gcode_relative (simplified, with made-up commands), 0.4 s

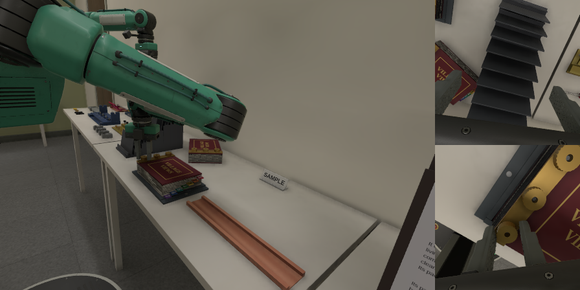R 394 -30 75, 1 -1 -100, 64 -77 1, 29. L 543 198 363, 0 0 -100, 0 100 0, 110. Base. Camera 7 -773 395, 69 66 -31, 70 -71 6

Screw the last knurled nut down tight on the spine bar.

T1 G91 G1 X0.2 Y-0.1 Z0.3 A0.0 B0.0 C44.8 S29.3
